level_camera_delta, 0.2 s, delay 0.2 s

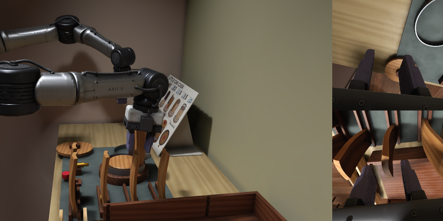R -54 344 868, -14 99 -4, 96 14 25, 40. L -164 338 1364, -3 99 13, 23 14 -96, 40. Base. Camera 548, 2 27 96, 100 -6 0

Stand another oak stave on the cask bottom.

R493543499500500500489 L499500500500500500500
